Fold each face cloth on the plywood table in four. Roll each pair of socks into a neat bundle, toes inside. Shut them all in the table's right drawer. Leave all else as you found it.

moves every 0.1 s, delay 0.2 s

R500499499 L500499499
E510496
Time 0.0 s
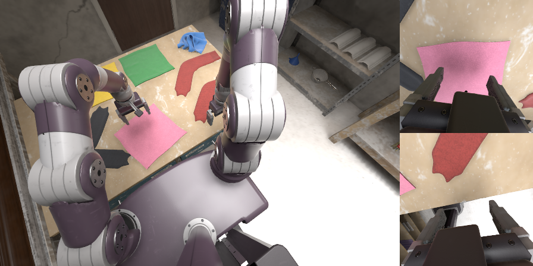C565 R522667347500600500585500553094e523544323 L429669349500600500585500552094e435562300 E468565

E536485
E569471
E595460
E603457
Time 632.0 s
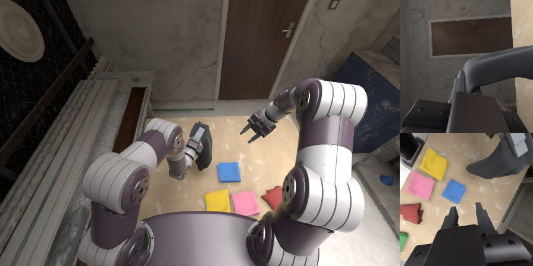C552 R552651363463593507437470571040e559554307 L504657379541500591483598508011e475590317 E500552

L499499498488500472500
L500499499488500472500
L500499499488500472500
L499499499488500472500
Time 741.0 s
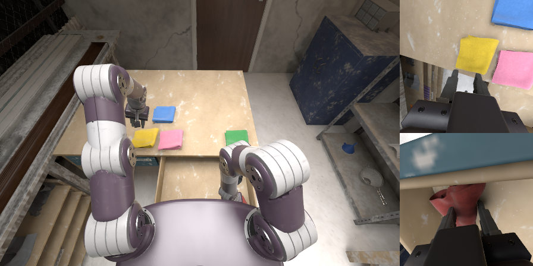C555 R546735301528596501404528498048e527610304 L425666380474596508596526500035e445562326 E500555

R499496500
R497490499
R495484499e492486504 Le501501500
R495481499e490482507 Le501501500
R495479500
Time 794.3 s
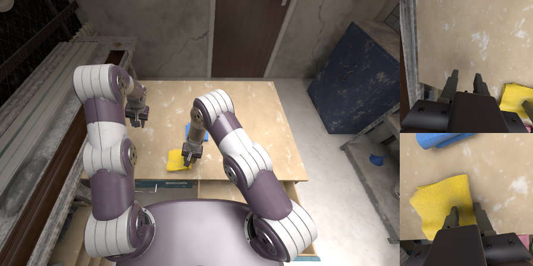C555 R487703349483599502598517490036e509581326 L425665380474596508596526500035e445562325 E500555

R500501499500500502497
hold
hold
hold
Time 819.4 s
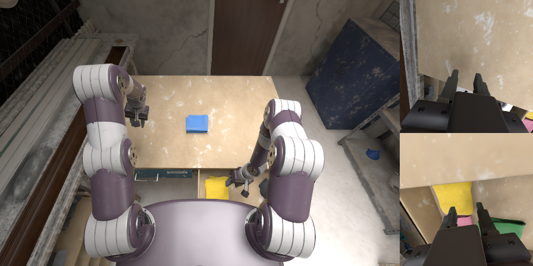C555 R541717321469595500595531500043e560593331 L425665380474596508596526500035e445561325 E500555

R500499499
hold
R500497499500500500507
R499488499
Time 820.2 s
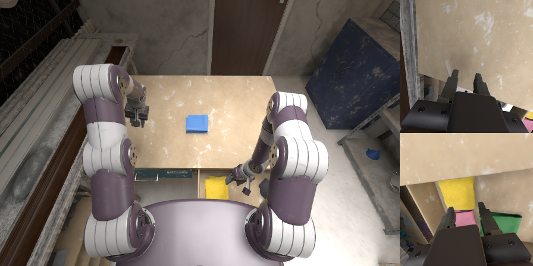C555 R540708321469595500595531500050e560586329 L425665380474596508596526500035e445561325 E500555

R490467507500500499500e485466492 Le501502501
R488472516500500498500
R485475526500500498500
R482479536500501498500
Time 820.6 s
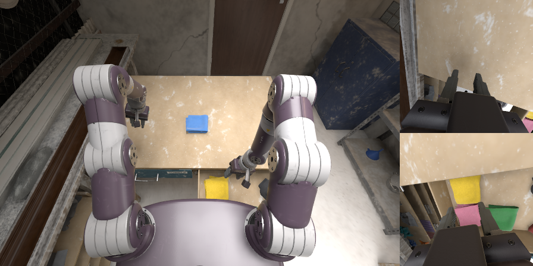C555 R537693325472596501596528500050e554569326 L425665380474596508596526500035e445562325 E500555

R481483542
R481488544500500498500
R483493543500501498500
R484496541500501498500
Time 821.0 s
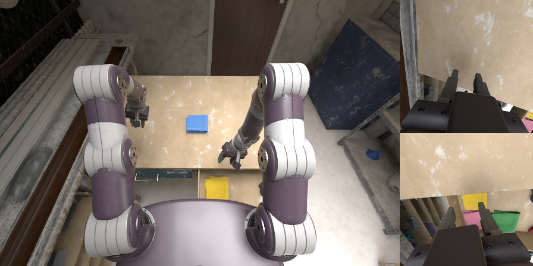C555 R529684341475597500597525499050e545560324 L425665380474596508596526500035e445562325 E500555

R485498540500501498500
R485500540501501498500
R485500541501501498500
R486501541501501498500
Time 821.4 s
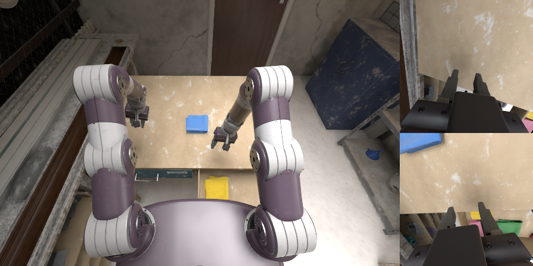C555 R522683359478598500598522498050e539564326 L425665380474596508596526500035e445562325 E500555

R486502541501500498500
R486502542500500498500
R487503541500501498500
R489503534501501499500
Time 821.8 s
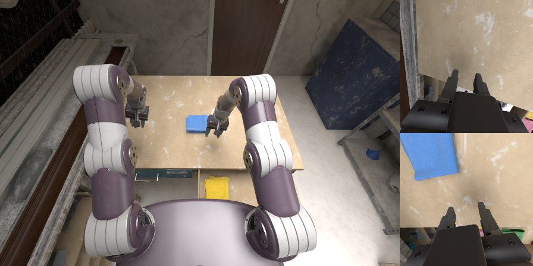C555 R516684378482598500598518498050e535573331 L425665380474596508596526500035e445562325 E500555

R493503524501500499500
R497501512
hold
hold
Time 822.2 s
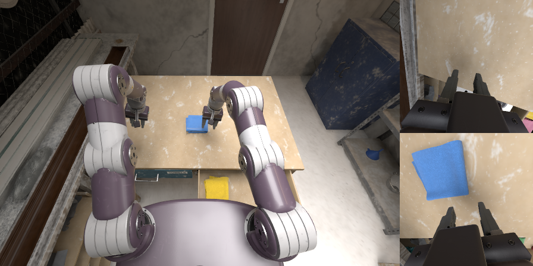C555 R512685391485599499599515497050e532586335 L425665380474596508596526500035e445562324 E500555

hold
B501500500
B508500500
B521500500
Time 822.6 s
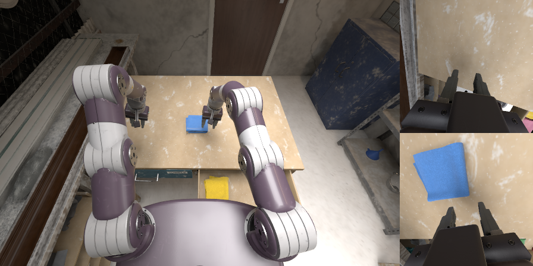C555 R512685391485599500599515497050e532587336 L425665380474596508596526500035e445562325 E500555

B532500500
B535500500
B529500500
R500498497 B517500500
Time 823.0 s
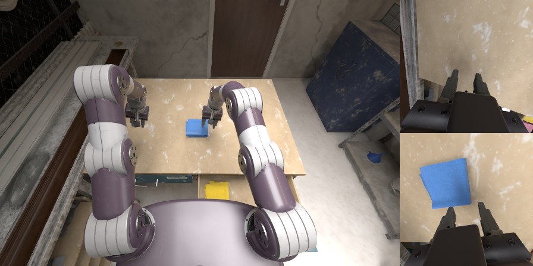C555 R512685392485599500599515497050e532587335 L425665380474596508596526500035e445562324 E500555

hold
hold
hold
hold
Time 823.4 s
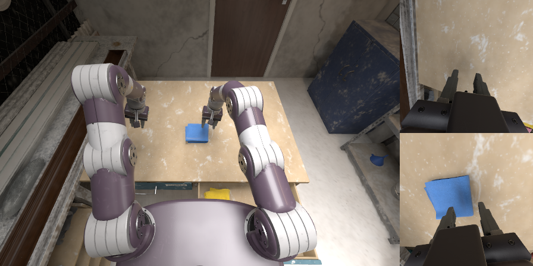C555 R512685390485599500599515497050e532586334 L425665378474596508596526500035e445561323 E500555

hold
hold
hold
hold
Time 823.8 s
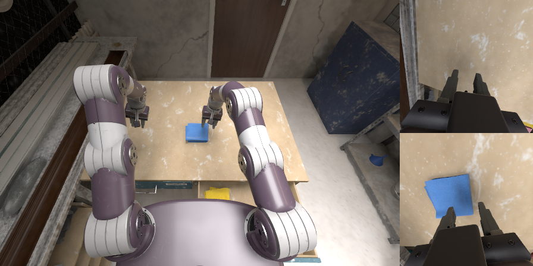C555 R512686391485599500599515497050e532587335 L425666380474596508596526500035e445562324 E500555

hold
R500504500
R500510502500501499500
R500515502
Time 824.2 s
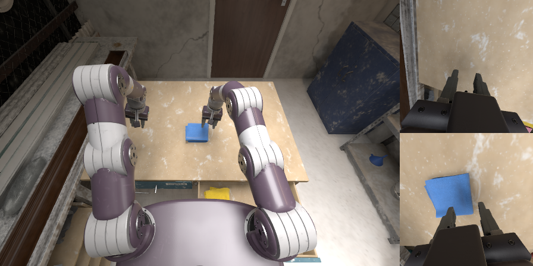C555 R512685392484599500599516497050e532587336 L425665380474596508596526500035e445561325 E500555

R499518501500502499500
R499519501501502499500
R499520501501502498500
R499521500
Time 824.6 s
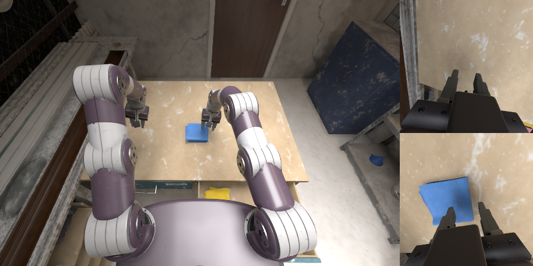C555 R511693392486599500599514495050e531593337 L425665380474596508596526500035e445562325 E500555

R499520499
R500515499
R500510499
R500505499
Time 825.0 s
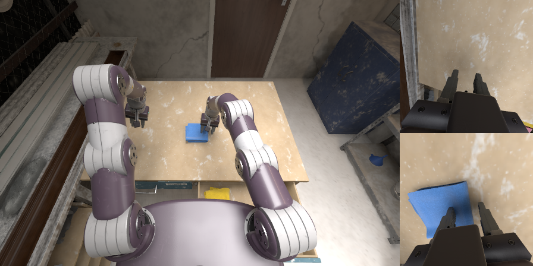C555 R511702393488599500599512493050e530601338 L425665380474596508596526500035e445562325 E500555

hold
hold
hold
R498501499500500502487
R495501499500500503500
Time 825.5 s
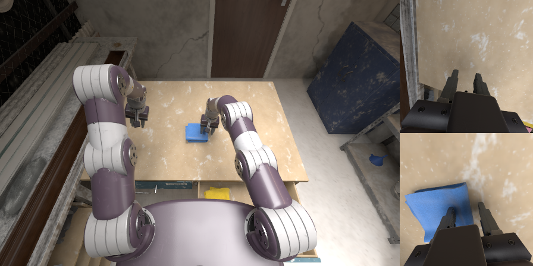C555 R511703393487599501599513494050e530604339 L425665380474596508596526500035e445562325 E500555

R497502498500501502500
R499501498
R500501498500500500500
hold
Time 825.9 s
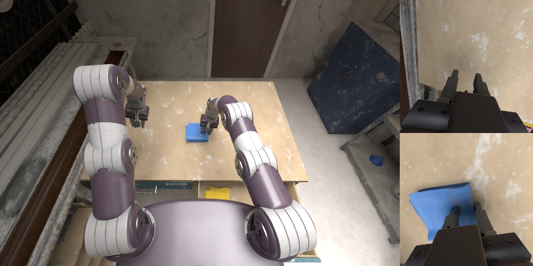C555 R509703393484599501598516493037e530604338 L425665380474596508596526500035e445562325 E500555

hold
hold
R496501498500500503490
R494501498500500506490
R496501498500500505490
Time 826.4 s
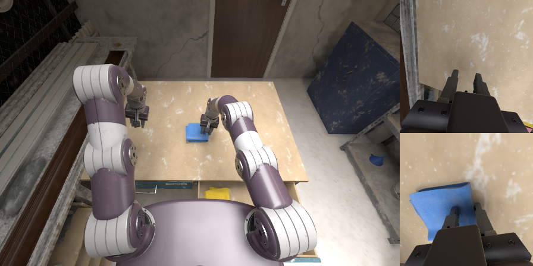C555 R509703393483599501598517493037e530604338 L425665380474596508596526500035e445562325 E500555

hold
hold
hold
hold
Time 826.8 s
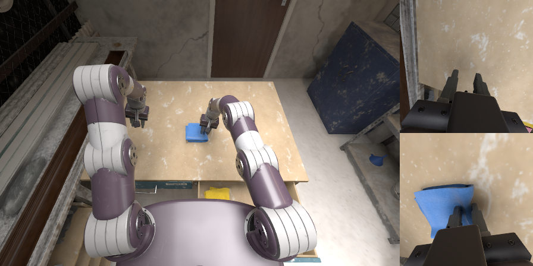C555 R508703393478597502597522493024e531604339 L425665380474596508596526500035e445562325 E500555

R497500499500500505490
R495500499501500509490
R497501498500500507492
R499501498500500503492
R500501498500500500493
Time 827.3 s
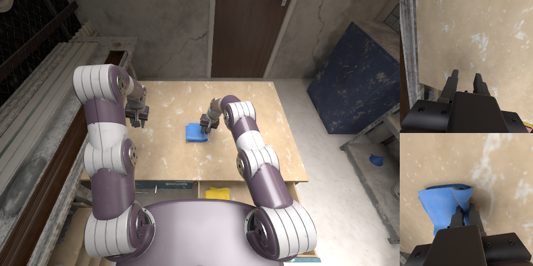C555 R506703394471596502596529494015e533603339 L425665380474596508596526500035e445562325 E500555

R500501498500500500494
R500501498500500500494
R500501498500500500495
hold
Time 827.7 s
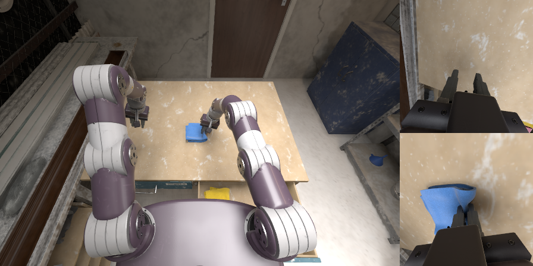C555 R506703394469595503595531494010e533603339 L425665380474596508596526500035e445562325 E500555

hold
R499495498499500503500
R498486498500500506500
R497477497500500508500
R496469497500500509500
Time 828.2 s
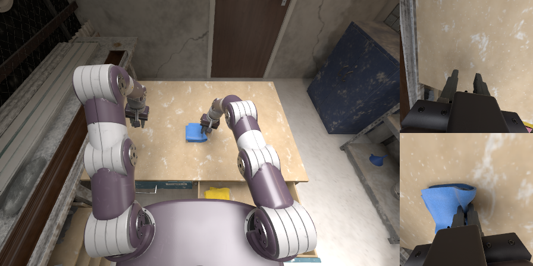C555 R506702393468595502594532494010e533603339 L425665380474596508596526500035e445562325 E500555

R493465496500500509500
R492465495500500509500
R494467493500500507500
R496469491500499506500
